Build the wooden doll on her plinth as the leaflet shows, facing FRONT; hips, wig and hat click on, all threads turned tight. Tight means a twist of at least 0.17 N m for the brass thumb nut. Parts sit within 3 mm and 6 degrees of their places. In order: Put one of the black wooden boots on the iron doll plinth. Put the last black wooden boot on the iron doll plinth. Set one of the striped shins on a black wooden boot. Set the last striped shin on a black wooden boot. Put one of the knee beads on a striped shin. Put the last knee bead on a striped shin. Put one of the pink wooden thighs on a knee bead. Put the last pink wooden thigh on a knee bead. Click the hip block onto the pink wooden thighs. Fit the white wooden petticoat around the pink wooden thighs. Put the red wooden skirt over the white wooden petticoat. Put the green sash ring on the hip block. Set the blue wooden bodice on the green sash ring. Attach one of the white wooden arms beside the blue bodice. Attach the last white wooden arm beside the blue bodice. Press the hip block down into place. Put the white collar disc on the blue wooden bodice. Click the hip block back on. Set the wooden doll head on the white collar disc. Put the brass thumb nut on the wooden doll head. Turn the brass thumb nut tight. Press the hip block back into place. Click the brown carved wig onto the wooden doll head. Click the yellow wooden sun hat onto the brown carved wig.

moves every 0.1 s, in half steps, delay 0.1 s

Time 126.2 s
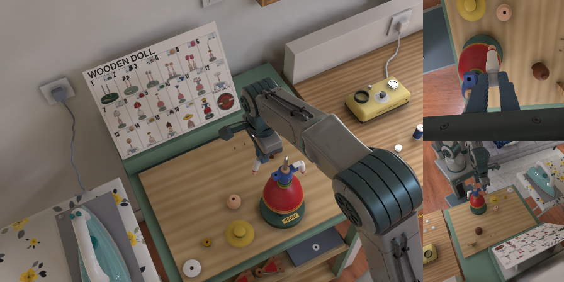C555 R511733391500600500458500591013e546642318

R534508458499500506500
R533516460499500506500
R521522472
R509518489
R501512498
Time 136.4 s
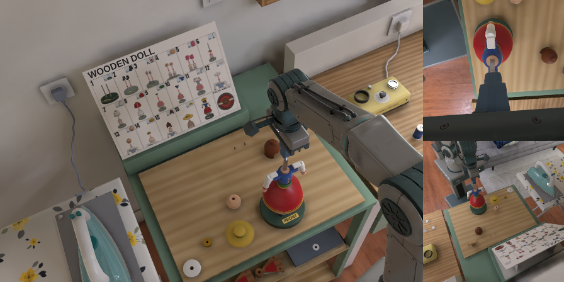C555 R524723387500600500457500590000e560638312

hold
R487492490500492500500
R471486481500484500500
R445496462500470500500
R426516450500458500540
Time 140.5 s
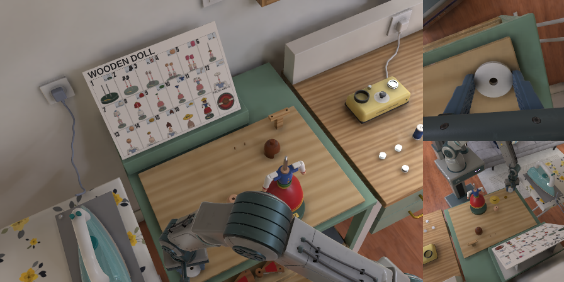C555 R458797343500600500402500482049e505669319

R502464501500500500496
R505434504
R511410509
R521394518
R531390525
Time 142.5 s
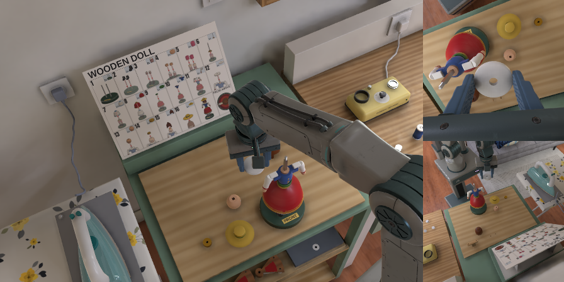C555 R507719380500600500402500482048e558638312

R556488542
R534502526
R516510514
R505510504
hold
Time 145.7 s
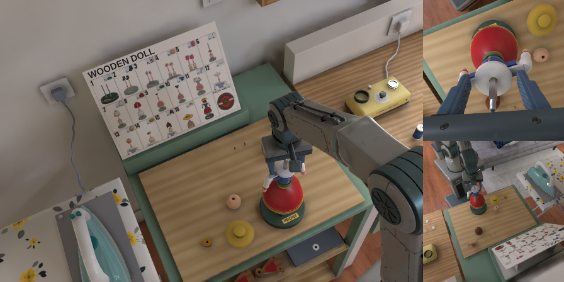C555 R525738386500600500402500482059e558639317

R499422502
R498428499
R497452501498500499500
R496480500
hold
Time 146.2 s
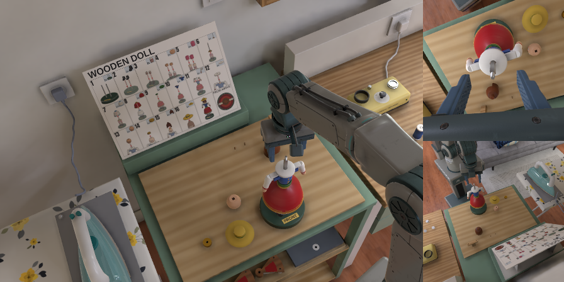C555 R524723386500600500402500482059e563637313

hold
hold
R500500500500500500460
R500500500500500500460
R500500500500500500460
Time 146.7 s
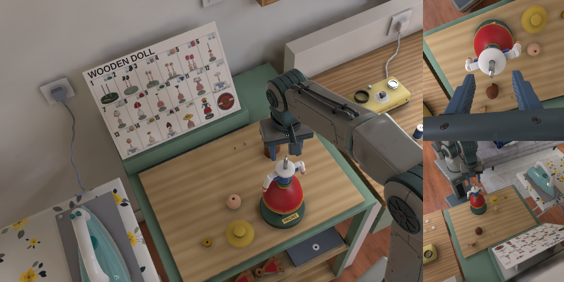C555 R524723386500600500402500482032e562637313

R500500500500500500480
hold
hold
R500504500
R500510500
R500516500
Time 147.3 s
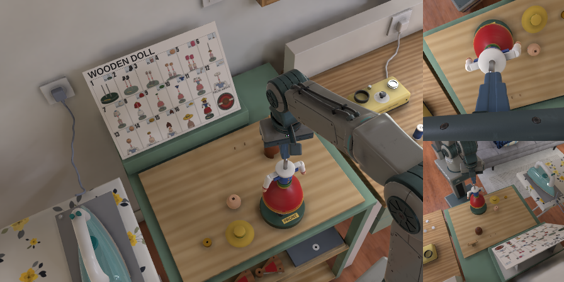C555 R524723386500600500402500482000e562637313

R502518501
R502514501
R500512500
R500504500
R500494500
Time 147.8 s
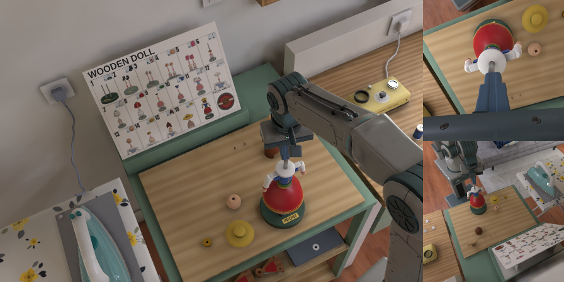C555 R524725386500600500402500482000e562637313

R501488498
R500488500
hold
hold
hold
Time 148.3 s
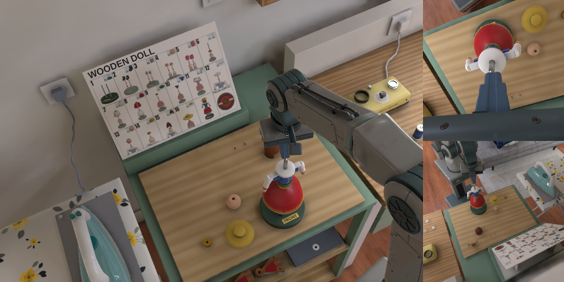C555 R524723386500600500402500482000e562637313

R501506498
R501512498
R501516498
R502514501
R503516499
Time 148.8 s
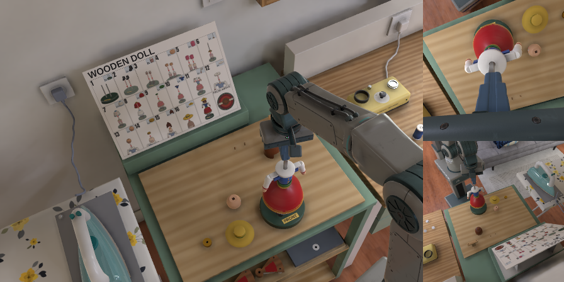C555 R524725386500600500402500482000e562637313

R501520498
R501522498
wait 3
R501518498
R500502500
R500486500498498499500
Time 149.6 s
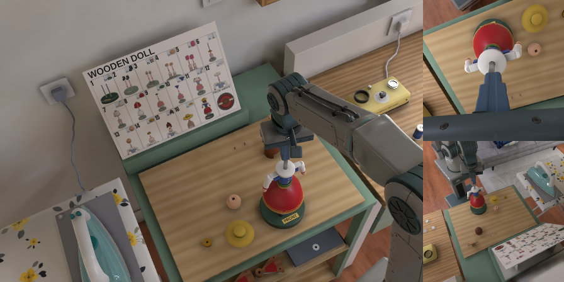C555 R524725386500600501402500482000e562637313

R493480501499486502500
R482482501499468502500
R470502504500450500500
R460522506498436499540
R457536507500428500540
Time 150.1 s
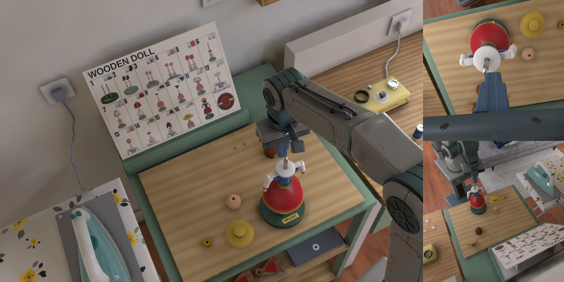C555 R521722386500600500407500464000e561638313

R457540507500426500540
R458546505499426502522
R456550505499426502500e460514526
R456556507499426502500
R456560507500424500500
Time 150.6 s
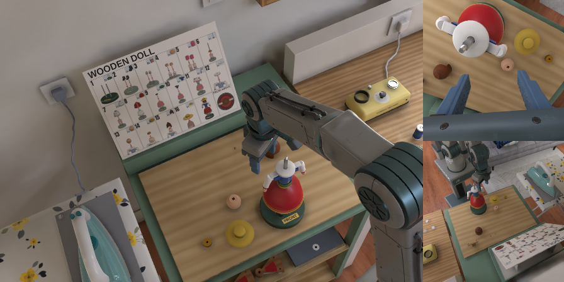C555 R510733388500600499447499415061e553640320

R458566505500426500500
R458570505499426502500
R456576505499426502500
R457582507499426502500
R458592505502428501500
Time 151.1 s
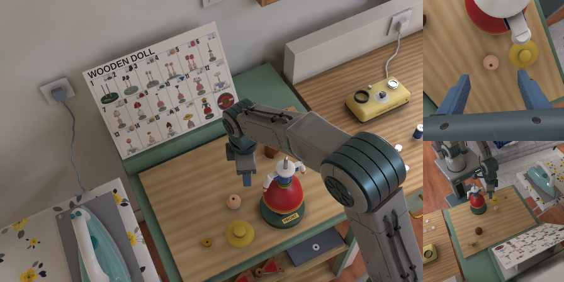C555 R499749390500600499509499400061e543646329

R461600504502432501500
R466606502499444502500
R474602504499456502500
R486582502499474502500
R494558499502488501500
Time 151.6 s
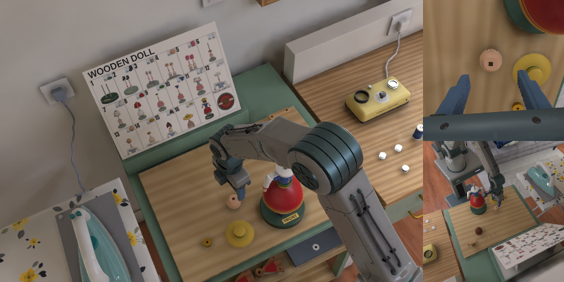C555 R490772391500600499556499417061e533657343

R500530500
hold
hold
hold
hold
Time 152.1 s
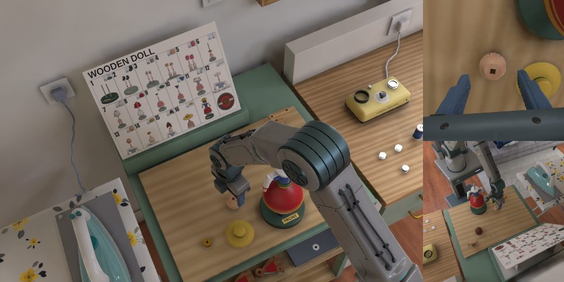C555 R489782391500600500563500423061e530661346

R500512500
R501528503
R501546503e480526515
R499552502e477530516
R501546498e480526515
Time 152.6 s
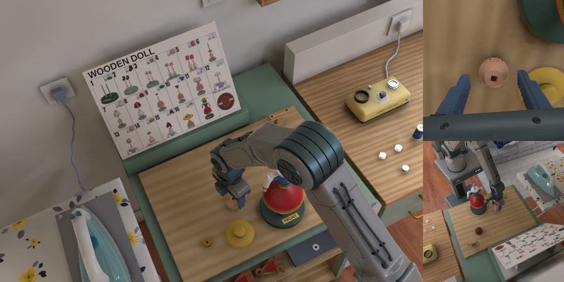C555 R489789392500600500563500422061e528663348

R501534498
R500518500
R500506500500500500475
hold
hold
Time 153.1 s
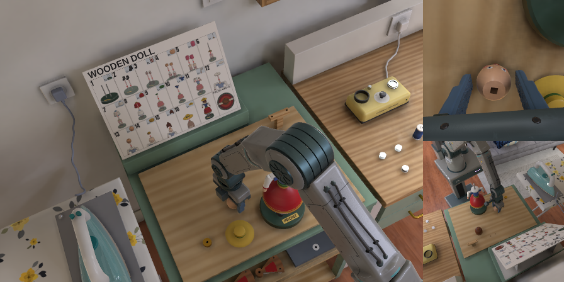C555 R489795391500600500563500422042e525668351

R500500500
R500498500
R500480500500500500495
R500454500
R502424501500504500500
R506404501500508500500
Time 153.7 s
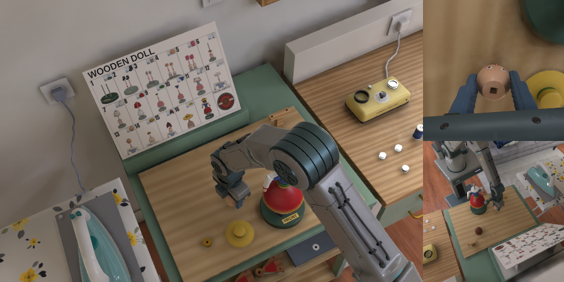C555 R489789391500600500563500422040e527665349

R511392500500516500500
R518388499500522500500
R522388499500530500500
R528390497498538499500
R532392497498546499500
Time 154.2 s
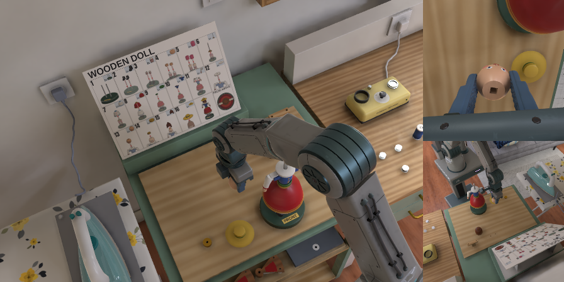C555 R493761391499600500548501412040e537652338

R537394497499552497500
R543398497501560498500
R547402497501566498500
R552408497500570500500
R552416497500572500500
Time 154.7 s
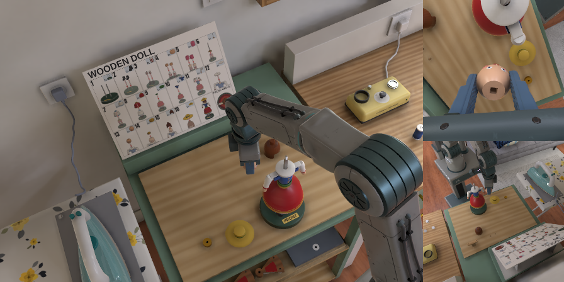C555 R503735390500600500499500400040e549643325

R552428497500572500500
R550438496499572497500
R550448496499570497500
R545458496500564500500
R537474497500550500500
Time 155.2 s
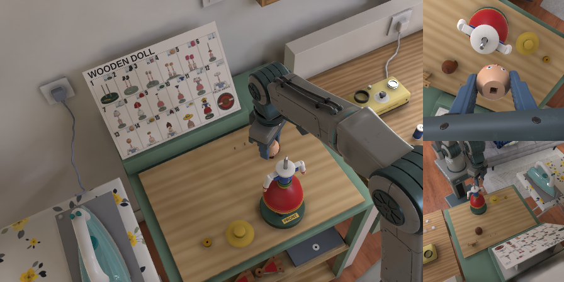C555 R516719389500600500441500420040e558639317

R526488496500534500500
R513500499501520498500
R507506499500510500500
R503506499500504500500
R502502501
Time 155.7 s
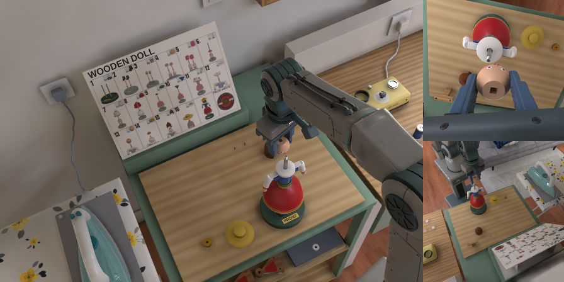C555 R521717388500600500424500435040e562637314

hold
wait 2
R512510492498498499500
R524520486497496501500
R521526487499496502500
R510524493
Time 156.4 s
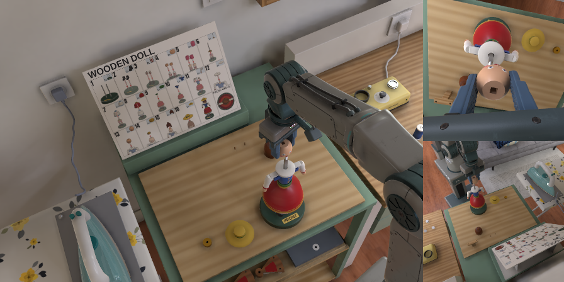C555 R523719387500600499425499434039e563637313

R501522498
R500520500
R502520501
R500522500
R500534500
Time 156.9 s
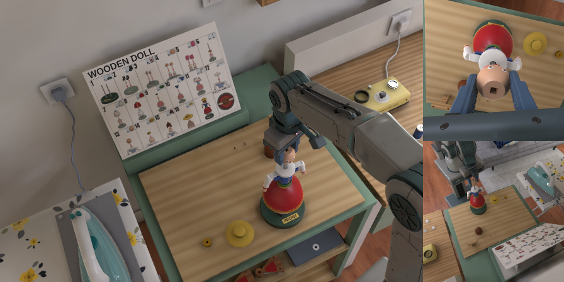C555 R525724386499600499425499434039e563637314

R500544500
R500544500
R500532500
R501516498
hold
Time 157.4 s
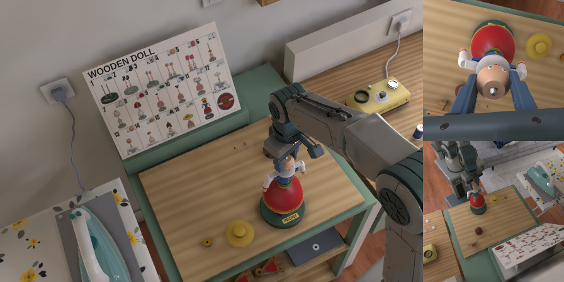C555 R525734387499600499425499434039e560638316

R500500500
hold
hold
R500500500500500500513
hold
hold
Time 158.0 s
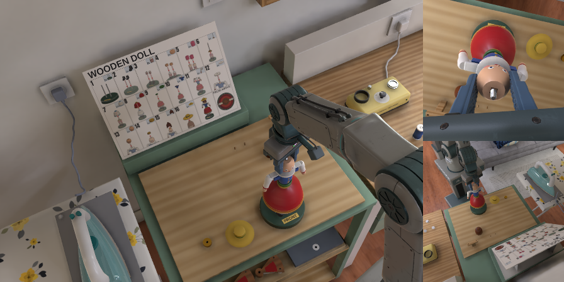C555 R525735386499600499425499434039e560638316

hold
R500486500
R500464500
R498442499
R495430498500498500500
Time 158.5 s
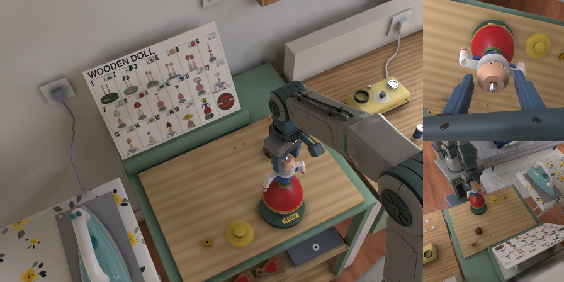C555 R525730386499600499425499434052e561638315

R474440490500490500500
R443468475500478500500
R416502463498468499491
R403530457500462500500
R401550456500462500500
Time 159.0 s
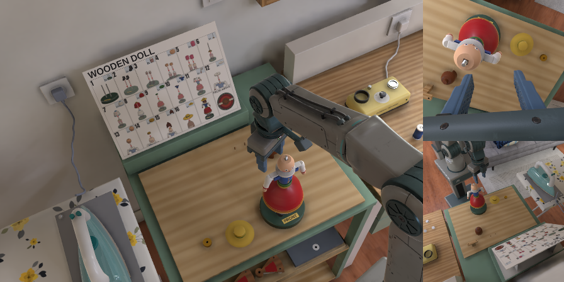C555 R512722381500600499437499422043e561637313

R406562456500462500500
R411570458500464500500e441516515
R416576463500468500500
R420584462500470500500
R427590468499472502500
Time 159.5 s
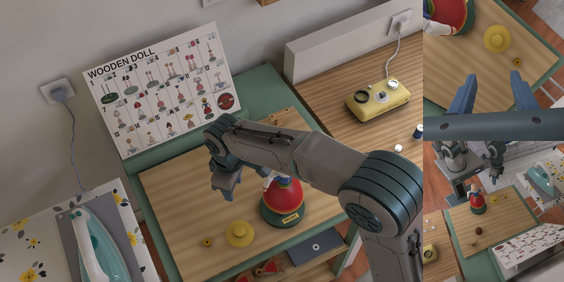C555 R489739371501600499464500407043e548641317

R433596468499474502500
R440600471501476503500
R448604475502478501500
R457608479500482500500
R465612485499486502500
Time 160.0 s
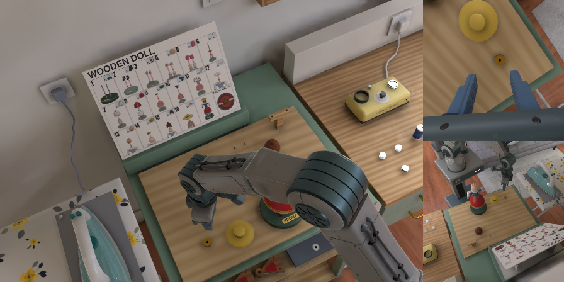C555 R474764363501600500485500401043e531649324

R474614489499490502500
R485600494
R493576497502498501500
R498546499
R501520498
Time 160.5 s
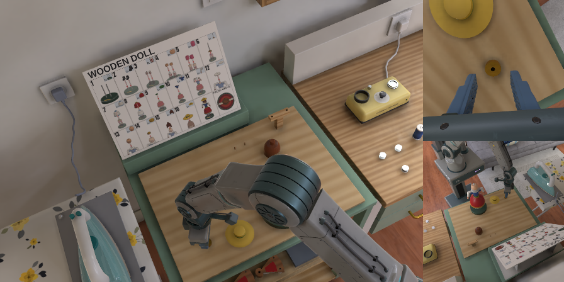C555 R469788361501600500491500400043e516662331

hold
hold
hold
R501516503
R500530504
R501538503
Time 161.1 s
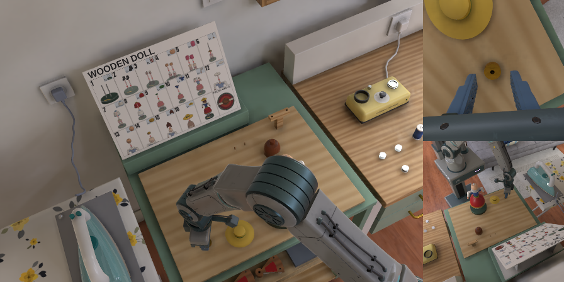C555 R469790361500600500491500400043e515664331

R500532500
R500520500
R500508500500498500476
hold
hold
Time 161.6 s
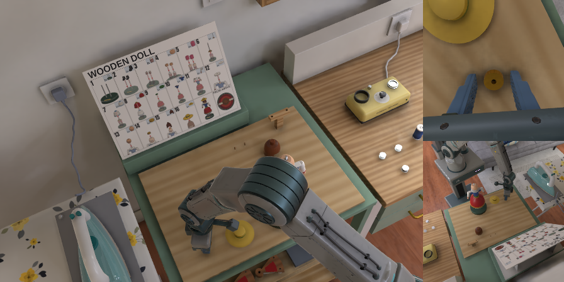C555 R469797362500600500491500400034e512668334

hold
R500496500
R500476500500500500494
R501452503
R508422506500496500500
R516402509500492500500
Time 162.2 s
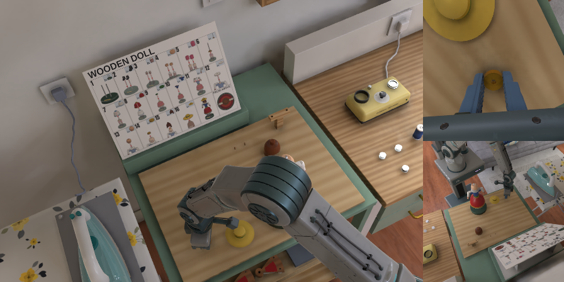C555 R469793362500600500492500400024e514665332

R527390512500486500500
R535390515498480499500
R543394521498476499500
R549398524498472499500e571454477
R555400524500468500500
